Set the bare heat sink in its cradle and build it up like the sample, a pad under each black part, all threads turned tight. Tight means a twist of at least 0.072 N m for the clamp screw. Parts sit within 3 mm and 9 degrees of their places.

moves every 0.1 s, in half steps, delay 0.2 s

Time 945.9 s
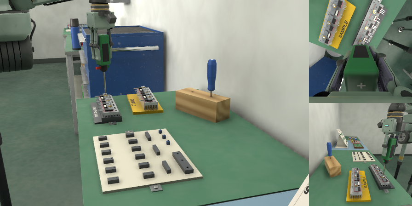C517 R453541533499600500423499436042e365499539

hold
hold
hold
hold
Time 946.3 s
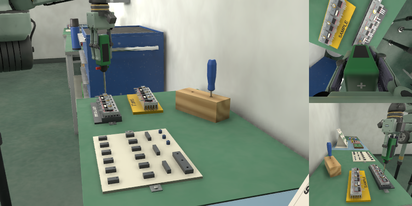C517 R453541533499600500423499436042e365499539

hold
hold
R500510500
hold
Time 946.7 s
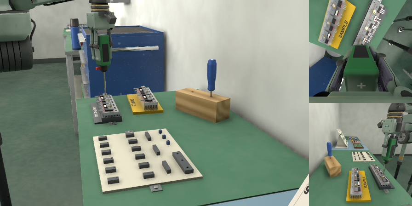C517 R453541533499600500423499436042e365499539

hold
hold
hold
hold
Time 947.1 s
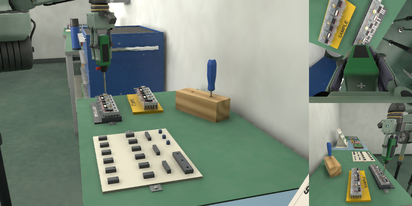C517 R453541533499600500423499436042e365499539

hold
hold
hold
R499510502
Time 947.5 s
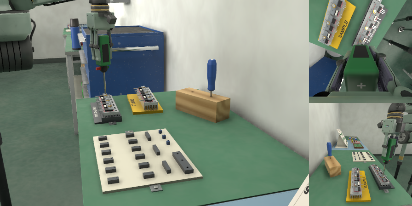C517 R453542533499600500423499436042e365499539

hold
hold
hold
hold
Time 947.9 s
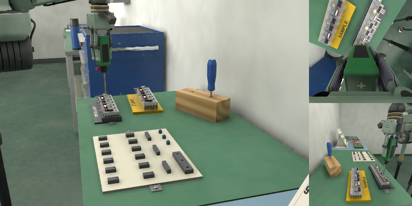C517 R453542533500600499423499436042e365499539

hold
R500508500
hold
hold
